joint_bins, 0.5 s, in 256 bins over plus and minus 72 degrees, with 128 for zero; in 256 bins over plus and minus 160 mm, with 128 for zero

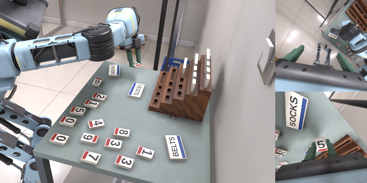R joints 131 3 -94 71 84 -101 129, 586 -25 74, 16 -28 -95, 89 45 2, 33. L joints 167 24 -94 73 -53 115 -125, 475 154 384, 0 0 -100, 0 -100 0, 110. Torso joints 330. Base. Camera 356 -959 594, 22 79 -58, 97 -21 8

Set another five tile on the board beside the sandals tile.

141 139 116 146 114 136 32 0 128 128 128 128 128 128 128 255 128 128 128 128
